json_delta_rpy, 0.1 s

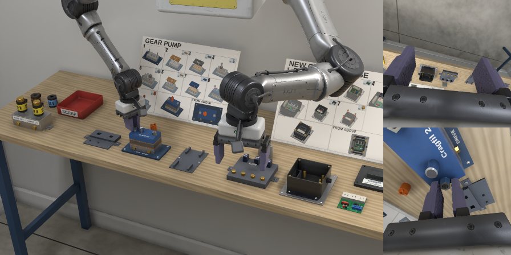R 8 -311 90, 0 0 -100, 87 -49 1, 17. L 585 258 414, 0 0 -100, 0 -100 0, 94. Base. Camera 1737 584 1206, -80 -31 -51, -34 94 -4

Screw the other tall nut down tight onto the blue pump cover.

{"right": {"position": {"x": 2.5, "y": -0.3, "z": -0.2}, "rotation": {"roll": 0.0, "pitch": 0.2, "yaw": 11.0}}}
